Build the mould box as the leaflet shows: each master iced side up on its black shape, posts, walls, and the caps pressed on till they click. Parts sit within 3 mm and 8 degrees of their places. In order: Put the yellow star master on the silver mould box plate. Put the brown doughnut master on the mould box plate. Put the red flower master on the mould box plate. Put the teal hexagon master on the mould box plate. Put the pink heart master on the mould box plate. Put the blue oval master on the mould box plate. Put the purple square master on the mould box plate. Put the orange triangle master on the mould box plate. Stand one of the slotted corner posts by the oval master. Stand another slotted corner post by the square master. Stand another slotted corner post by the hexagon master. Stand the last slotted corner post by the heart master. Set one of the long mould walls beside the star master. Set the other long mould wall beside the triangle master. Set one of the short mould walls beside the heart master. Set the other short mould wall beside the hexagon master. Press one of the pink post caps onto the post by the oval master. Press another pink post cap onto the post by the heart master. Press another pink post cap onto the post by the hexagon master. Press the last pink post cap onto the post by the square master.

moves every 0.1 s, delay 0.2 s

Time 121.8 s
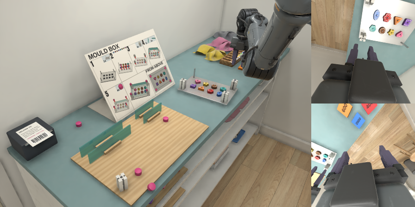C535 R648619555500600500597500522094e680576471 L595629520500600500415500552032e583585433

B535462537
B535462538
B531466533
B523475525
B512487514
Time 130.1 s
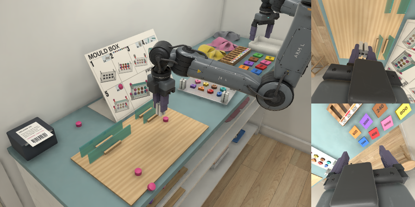C535 R640619580500600500593500537094e684575502 L507637449500600499431500572026e586596408

L525500559501496500500
L525500559500496500500
L525500559501495500500
L525500559501495499500
L526500559500496499500
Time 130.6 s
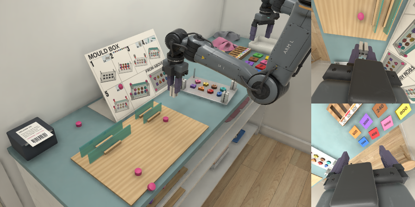C535 R640619580500600500593500537094e684575502 L521637481500600499424500565026e581594418

L525499559500496500500
L525499559501496500500
L525500559501495500500
L525500559501495500500
L525499558501496500500
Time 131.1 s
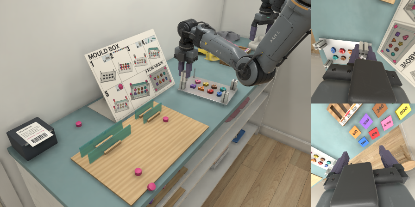C535 R640619580500600500593500537094e684575502 L535637514501600499419501558026e578588439

L525499557
L522499550500499500500
L517500540500499500500
L510502524
L505505510
